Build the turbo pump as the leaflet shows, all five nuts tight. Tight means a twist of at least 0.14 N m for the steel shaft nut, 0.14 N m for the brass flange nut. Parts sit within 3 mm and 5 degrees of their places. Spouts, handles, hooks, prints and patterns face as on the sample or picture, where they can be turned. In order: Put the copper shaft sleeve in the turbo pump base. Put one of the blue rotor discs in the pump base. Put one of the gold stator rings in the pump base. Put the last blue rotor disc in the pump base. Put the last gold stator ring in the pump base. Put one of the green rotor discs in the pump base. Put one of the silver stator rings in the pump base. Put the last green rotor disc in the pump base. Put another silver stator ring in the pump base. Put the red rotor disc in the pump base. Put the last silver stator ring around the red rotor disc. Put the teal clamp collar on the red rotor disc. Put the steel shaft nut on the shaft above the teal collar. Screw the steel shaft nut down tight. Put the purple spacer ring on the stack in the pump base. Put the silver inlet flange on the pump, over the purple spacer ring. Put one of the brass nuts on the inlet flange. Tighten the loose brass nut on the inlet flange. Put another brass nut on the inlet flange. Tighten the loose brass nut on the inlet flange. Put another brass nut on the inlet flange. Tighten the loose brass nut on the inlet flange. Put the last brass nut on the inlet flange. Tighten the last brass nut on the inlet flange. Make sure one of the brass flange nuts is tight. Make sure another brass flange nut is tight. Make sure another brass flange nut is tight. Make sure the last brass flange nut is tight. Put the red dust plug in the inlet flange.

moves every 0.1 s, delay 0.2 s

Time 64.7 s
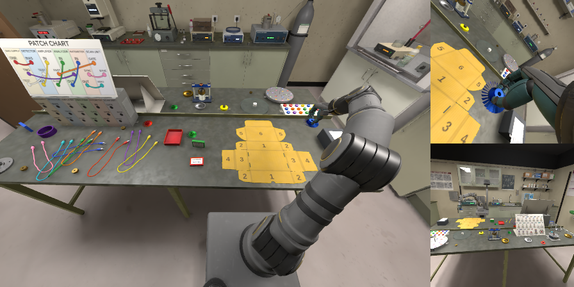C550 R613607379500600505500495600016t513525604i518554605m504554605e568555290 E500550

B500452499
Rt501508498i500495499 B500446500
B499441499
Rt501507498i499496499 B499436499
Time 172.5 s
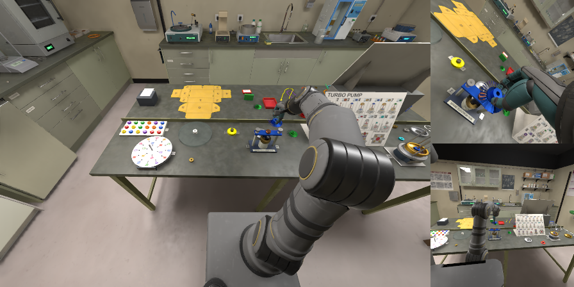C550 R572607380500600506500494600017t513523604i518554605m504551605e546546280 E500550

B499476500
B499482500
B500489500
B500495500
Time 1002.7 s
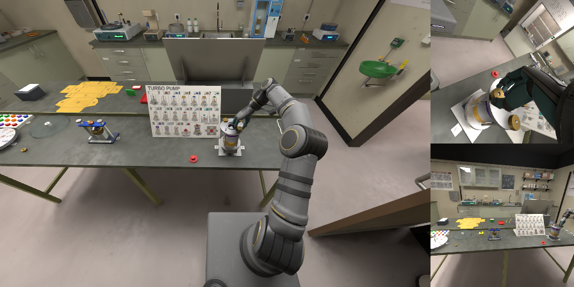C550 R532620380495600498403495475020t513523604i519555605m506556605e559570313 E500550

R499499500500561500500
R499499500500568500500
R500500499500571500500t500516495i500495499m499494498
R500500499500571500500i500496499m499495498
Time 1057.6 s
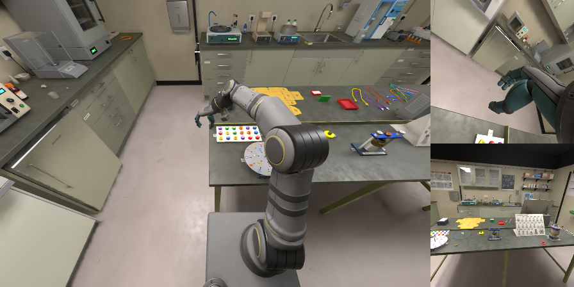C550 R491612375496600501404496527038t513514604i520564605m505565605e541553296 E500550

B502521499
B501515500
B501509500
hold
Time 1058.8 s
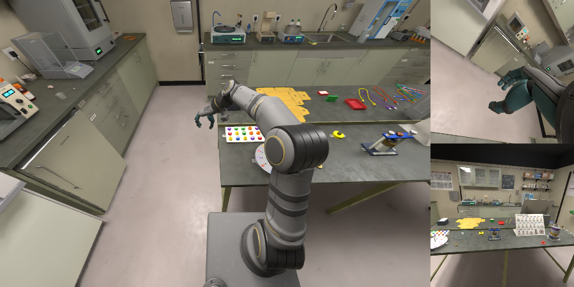C550 R490612375496600501404495527038t513514604i520564605m505565605e540553296 E500550

B500520474
B500525467
B500530460
B500535453
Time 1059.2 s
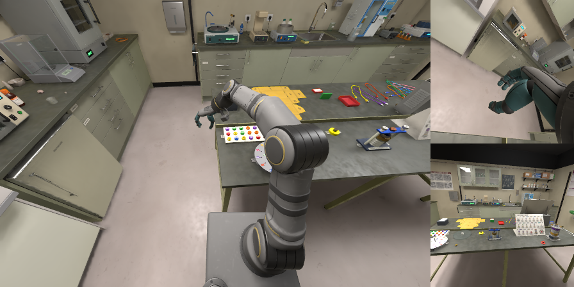C550 R490612375495600501404495527038t513514604i520564605m505565605e541553296 E500550

B500540447
B501544441
B502548435
B502552430
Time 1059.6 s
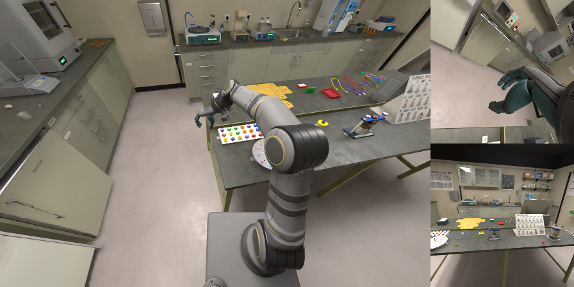C550 R490612375495600501404495527038t513514604i520564605m505565605e541553296 E500550

B502556426
B502559422
B503562418
B503564414
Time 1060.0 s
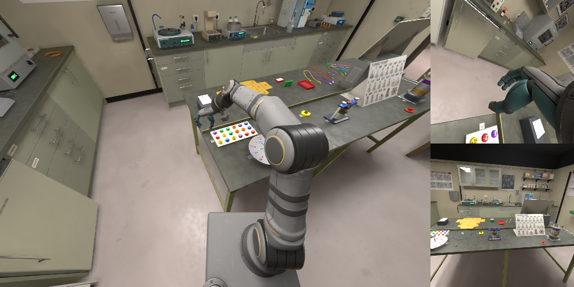C550 R490612375495600501404495527038t513514604i520564605m505565605e542553297 E500550

B503565412
B503566410
B504568409
B504569409
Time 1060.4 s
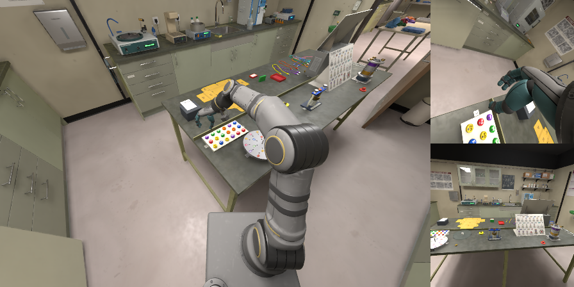C550 R490612375496600501404495527038t513514604i520564605m505565605e542553297 E500550

B504569409
B504568409
B504567410
B503565412
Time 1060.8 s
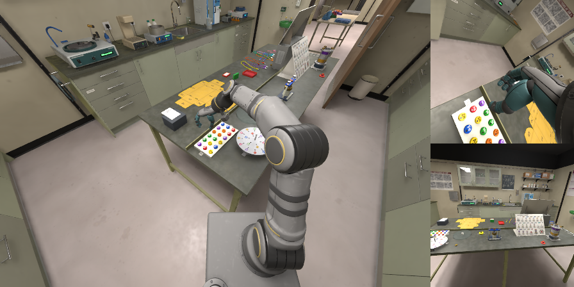C550 R490612375496600501404495527038t513514604i520564605m505565605e542553297 E500550

B503563415
B503561417
B503559421
B502556425
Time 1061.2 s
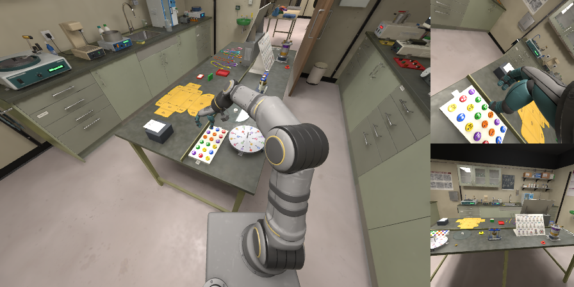C550 R490612375496600501404495527038t513514604i520564605m505565605e542553297 E500550

B501553430
B501549435
B501545440
B501540446
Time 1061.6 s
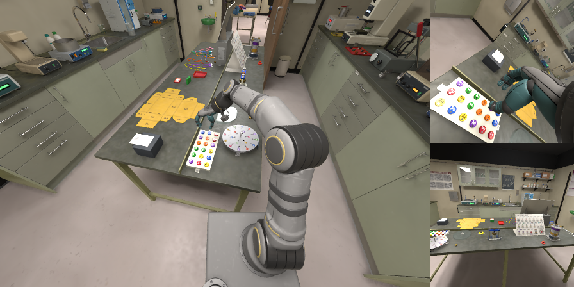C550 R490612375496600501404495527038t513514604i520564605m505565605e542553296 E500550

B501535453
B500530460
B500525466
B500520473
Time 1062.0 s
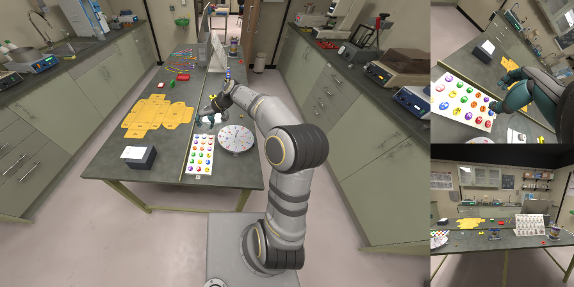C550 R491612375496600501404495527038t513514604i520564605m505565605e541553296 E500550

B500515480
B500509488
B500504495
B500504499
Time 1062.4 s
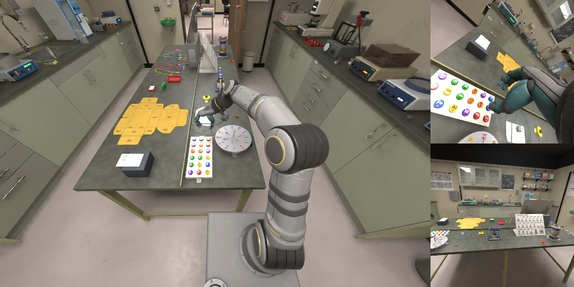C550 R491612375496600501404495527038t513514604i520564605m505565605e541553296 E500550

B500509500
B500517500
B500524501
B500531501
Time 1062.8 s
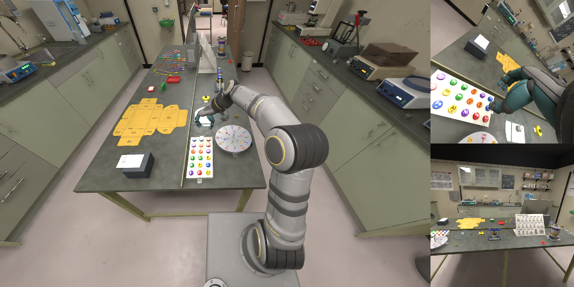C550 R490612375495600501404495527038t513514604i520564605m505565605e540553296 E500550

B500536500
B500543500
B500548500
B500554501
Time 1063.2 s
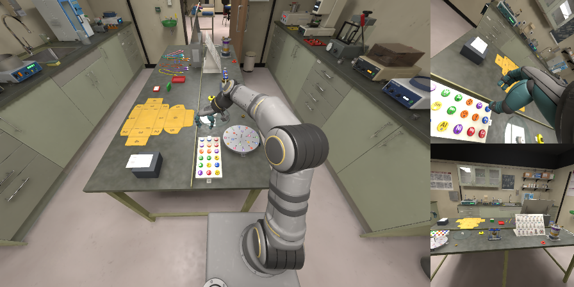C550 R490612375495600501404495527038t513514604i520564605m505565605e542553296 E500550

B500559500
B500564500
B500567500
B500570501
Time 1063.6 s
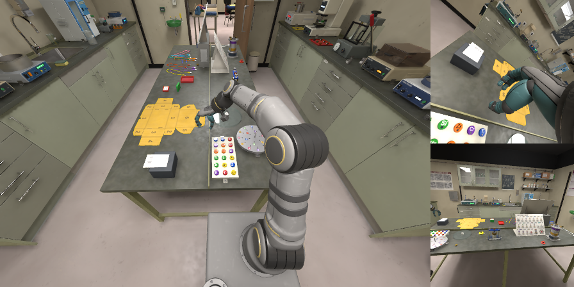C550 R490612375495600501404495527038t513514604i520564605m505565605e543553296 E500550

B500573501
B500576501
B500578500
B500579500
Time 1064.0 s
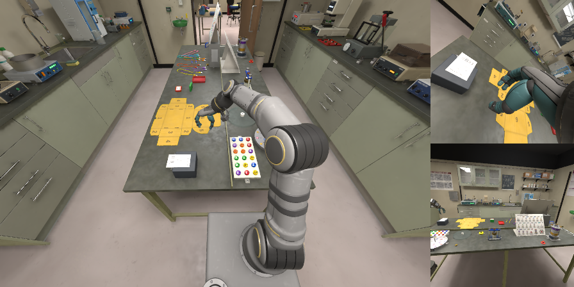C550 R490612375495600501404495527038t513514604i520564605m505565605e544553296 E500550

B500579500
B500579501
B500579501
B500577501
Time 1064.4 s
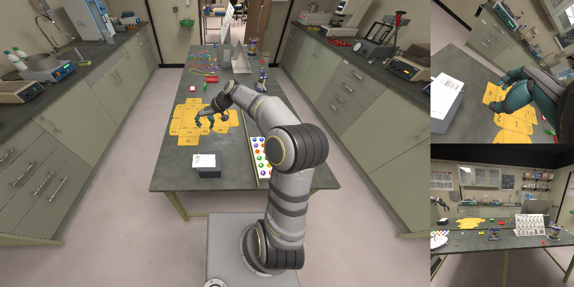C550 R490612375496600501404495527038t513514604i520564605m505565605e544553296 E500550

B500575500
B500572500
B500570500
B500566501
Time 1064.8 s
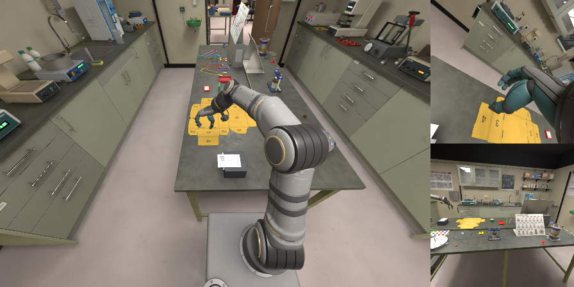C550 R490612375496600501404495527038t513514604i520564605m505565605e544553296 E500550

B499562501
B499557501
B500551500
B501546500
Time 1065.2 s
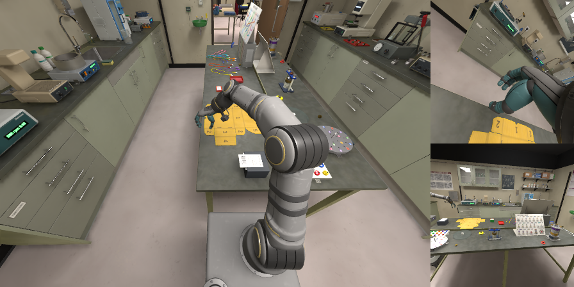C550 R491612375496600501404496527038t513514604i520564605m505565605e543553296 E500550

B500540500
B500534500
B500527500
B500521500
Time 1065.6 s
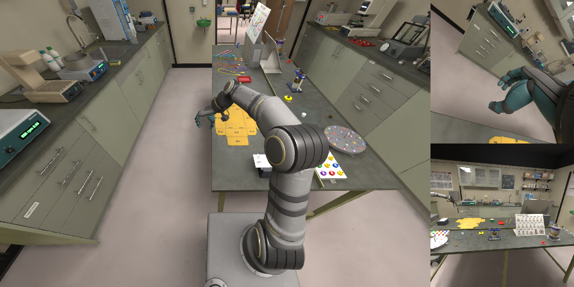C550 R491612375496600501404496527038t513514604i520564605m505565605e542553296 E500550

B500514500
B500507500
B500504498
B500506493
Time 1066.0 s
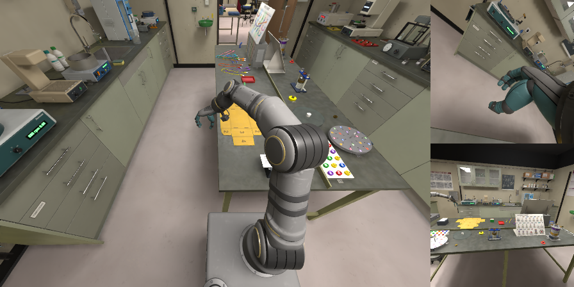C550 R491612375496600501404496527038t513514604i520564605m505565605e541553296 E500550

B500512485
B500519477
B501525470
B501531463
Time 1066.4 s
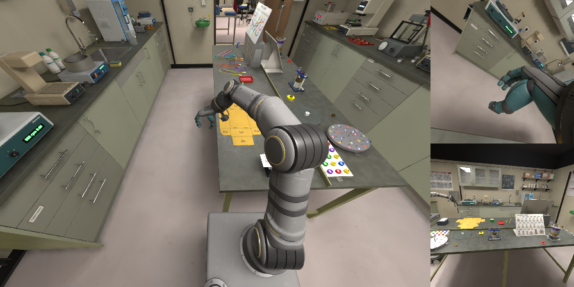C550 R490612375495600501404495527038t513514604i520564605m505565605e540553296 E500550

B501536456
B502542449
B503547443
B503551437
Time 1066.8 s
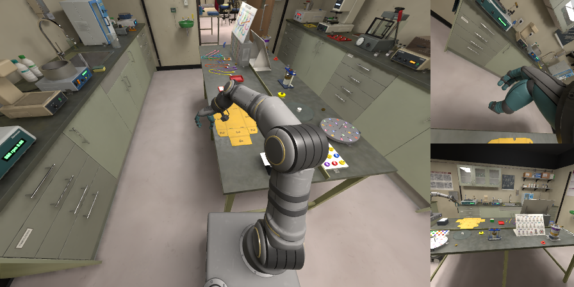C550 R490612375495600501404495527038t513514604i520564605m505565605e541553296 E500550

B503555431
B504560426
B505564422
B505566419
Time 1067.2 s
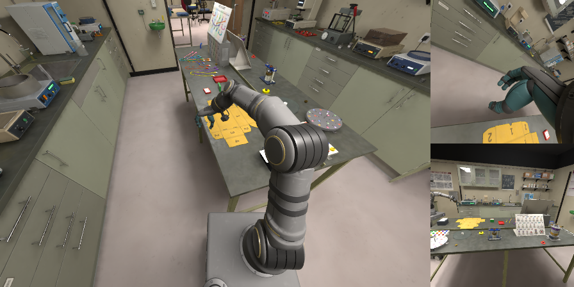C550 R490612375495600501404495527038t513514604i520564605m505565605e542553297 E500550

B505569416
B505571413
B506573411
B506573409
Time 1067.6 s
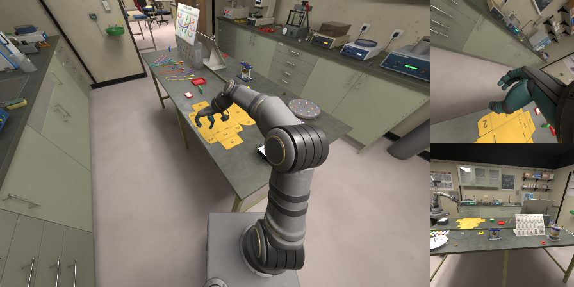C550 R490612375495600501404495527038t513514604i520564605m505565605e542553297 E500550

B506574408
B506574408
B506574409
B506573411
